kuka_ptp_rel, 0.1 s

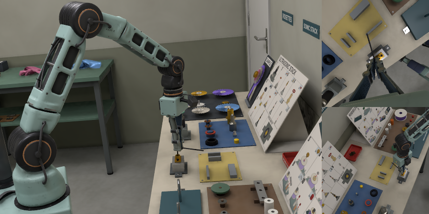R joints -16 27 8 102 -4 52 -112, 482 182 82, 0 0 -100, -68 -73 0, 3. Torso joints 274. Base. Camera 131 -1048 646, 23 92 -31, 96 -27 -10

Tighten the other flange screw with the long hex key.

PTP_REL {A1 -1.91, A2 -0.20, A3 -2.55, A4 0.30, A5 1.51, A6 -0.24, A7 10.50}
GRIP(0.0)
